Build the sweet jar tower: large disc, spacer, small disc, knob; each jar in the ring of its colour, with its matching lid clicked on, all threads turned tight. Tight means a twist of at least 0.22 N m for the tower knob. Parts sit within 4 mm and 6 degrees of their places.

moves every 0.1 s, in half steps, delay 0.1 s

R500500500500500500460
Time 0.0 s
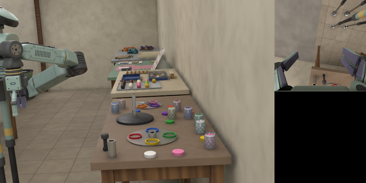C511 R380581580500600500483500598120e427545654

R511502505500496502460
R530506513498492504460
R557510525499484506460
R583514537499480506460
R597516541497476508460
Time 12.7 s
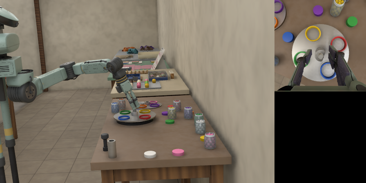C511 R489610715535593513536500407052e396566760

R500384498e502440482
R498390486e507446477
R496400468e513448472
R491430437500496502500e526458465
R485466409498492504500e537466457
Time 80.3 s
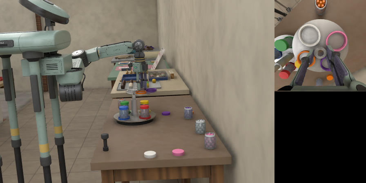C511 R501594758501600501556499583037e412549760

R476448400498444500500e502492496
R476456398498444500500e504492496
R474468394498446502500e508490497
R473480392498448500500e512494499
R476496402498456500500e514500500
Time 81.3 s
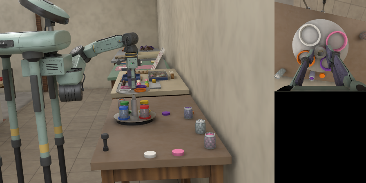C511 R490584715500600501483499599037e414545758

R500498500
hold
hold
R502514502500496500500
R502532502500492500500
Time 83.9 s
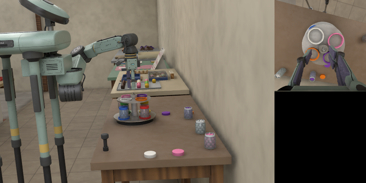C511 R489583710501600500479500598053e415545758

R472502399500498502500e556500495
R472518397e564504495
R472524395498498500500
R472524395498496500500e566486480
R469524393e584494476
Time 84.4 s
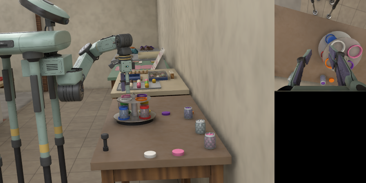C511 R482585683500600501477500597053e428542755

R472524395498496500500e601504470
R472524397e610508461
R469524393498498500500e625516447
R469524393498498500500e621512431
R472524397498496500500e617514418
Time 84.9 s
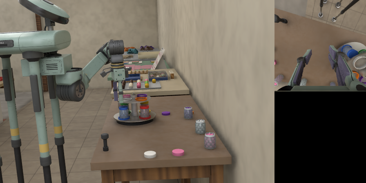C511 R474591656500600501475499597053e455542745

R472524395e618518404
R472524395498498500500e610520392
R472522395498496500500e593516384
R472522395e582520378
R470524395498498500500e564508376
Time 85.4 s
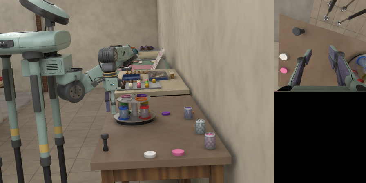C511 R467597628500600501471499596053e484545719

R472526399498498500500e550508379
R475530408e541520388
R481534424498498500500e528520410
R489532455
R496524482
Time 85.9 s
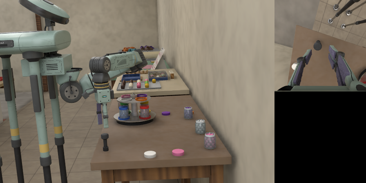C511 R460604605500600501470499595053e497548688

hold
hold
hold
R500502500
hold
hold
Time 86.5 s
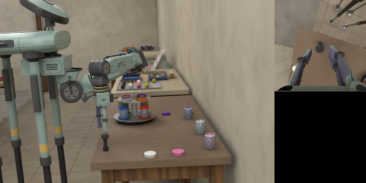C511 R460606604500600500470500595053e498549686

hold
R502522500500500500494
R504542498
R502548498
R500538500
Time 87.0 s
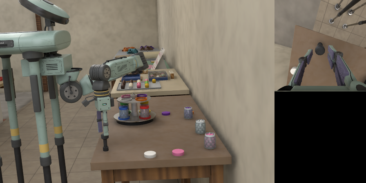C511 R461612604500600500470500595047e498551686

R500522500
hold
R500500500
hold
R500498500500500500460
R500498500500500500460
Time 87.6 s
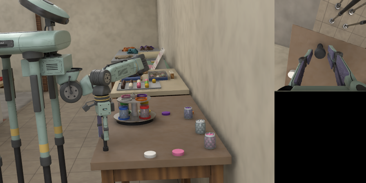C511 R460616604500600500470500595047e499554685

R500500500500500500460
R500500500500500500460
hold
R500500500
R500498502
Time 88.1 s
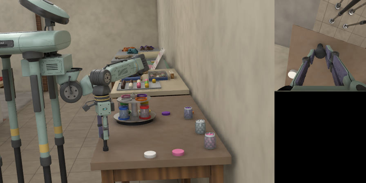C511 R460616604500600500470500595032e499554685

R500484504
R503464512500498500500
R510446535500488500500
R517436560500476500500
R522442584500464500500
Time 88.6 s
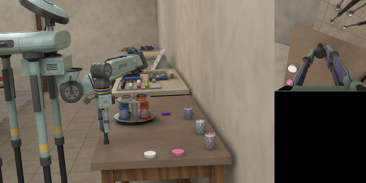C511 R462608609500600500464500593032e498551690

R525454596502456500500e455482614
R528464599502452502500e445488617
R528468601502450502500
R528468601502450500500
R526468602502452500500
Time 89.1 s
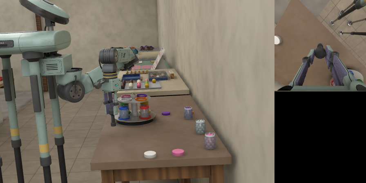C511 R469597633500600499430501572032e485548719

R528468603502450500500
R528468603502450502500e390484595
R528468601502452502500e385480582
R528466601502452500500e388488572
R528468599500452500500e383482554
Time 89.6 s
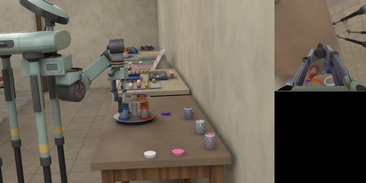C511 R476588661500600500406500534032e460548745

R528468599502452500500e388480541
R528468601502450500500e401492534
R528468599502452500500e408484521
R528468601502452500500e404470509
R526466600502452500500e428488508
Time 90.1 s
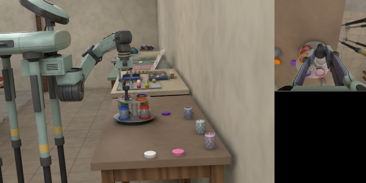C511 R483579687500600500400499491032e432544755

R528468599502452500500e453504510
R530472599502452500500
R527482590502460500500
R520496570502470498500
R513508541502484500500e482498500
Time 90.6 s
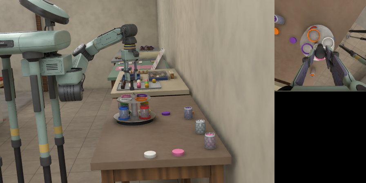C511 R490572712500600500412500452032e419543757

R506516515e487490495
R500512500500500500500e492492497
hold
hold
hold
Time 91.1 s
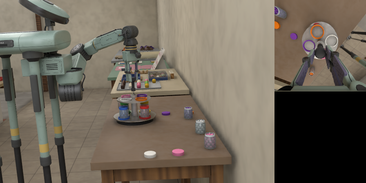C511 R490575716500600500415500448032e415542757

hold
R502510500
R502522500
R502526500
R500522500
R500514500
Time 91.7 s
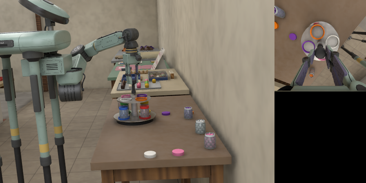C511 R491579716500600500414500448032e416544757

hold
hold
R502506498500546500500e509518507
R502506498500592500500e511520507
R502506498500612500500e507514505
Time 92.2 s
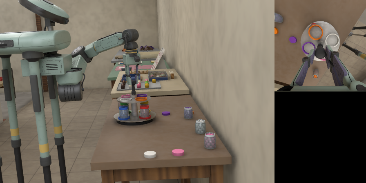C511 R491579716500600500405500467032e416545758

R500506498500614500500e502510504
R500506498500614500500e502508504
R500506498500614500500e498500500
R500506498500616500500e496496498
R500506498500614500500e502510504
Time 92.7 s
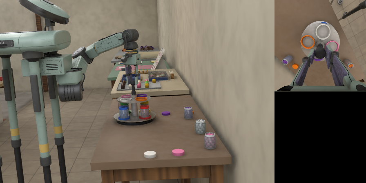C511 R491579716500600500423500564032e417547759

R500506500500616500500e502510504
R500506500500616500500e500506502
R500504500500616500500e500502500
R500504500500614502500e500504502
R500504500500614502500e498498500
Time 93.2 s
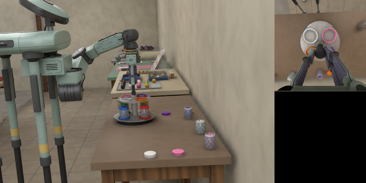C511 R491579715500600500515500599032e417548759

R500504500500614500500e496496498
R500504500500616500500e498500500
R500504500500616500500e500502500
R500504502500616500500e496500500
R500504502500616500500e498496498
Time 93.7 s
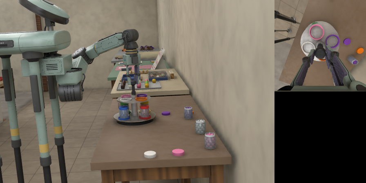C511 R491579715500600500593500538032e417548759

R500504502500614500500e504508504
R500504502500616500500e504510504
R500504502502616500500e502502500
R502504502502616500500e500500500
R502504502500612500500e500500500
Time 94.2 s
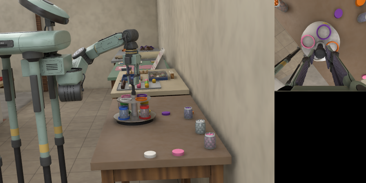C511 R491579715500600500580500440032e417548759

R502504502500612500500e498496498
R502504500500616500500e498496498
R502504500500610500500e504508504
R502504500500592500500e513524509
R502504500500568500500
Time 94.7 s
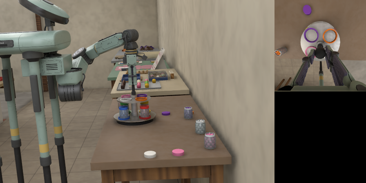C511 R491580715500600500493500400032e417548759

R502504500500538500500
hold
hold
R502504500500500500511
hold
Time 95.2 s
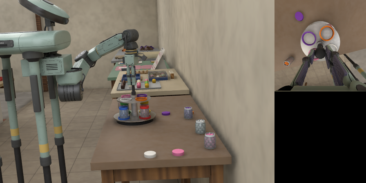C511 R491580716500600500471500404032e420553761

hold
hold
R500498500500494500500
R500500500500458500500e481472492
R500500500500418500500e468450484
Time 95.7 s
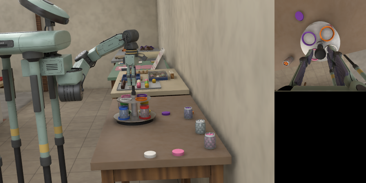C511 R491580715500600500475500403043e420553760

R498500500500398500500
R500498500500394500500e480470488
R500500500500394500500e494490497
R500500500500394500500e498498500
R500500500500394498500e498502500
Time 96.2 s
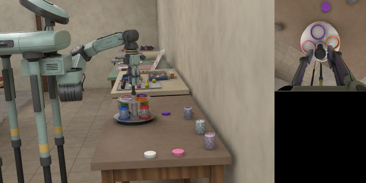C511 R491580715500600500563500422043e415543757

R500500500500392500500e500502500
R500500500500394500500e502502500
R500500500500392500500e500498498
R500500500500392500500e498496498
R500500500500392500500e500498500
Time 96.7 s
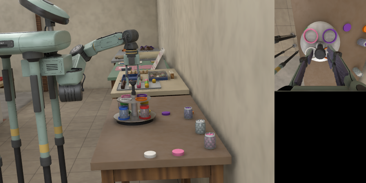C511 R491580715500600500600500508043e414543757

R500500500500390500500e502502502
R500500500500392500500e502504502
R500500500500392500500e504504502
R500500500500392500500e500498498
R500500500500392500500e498496498
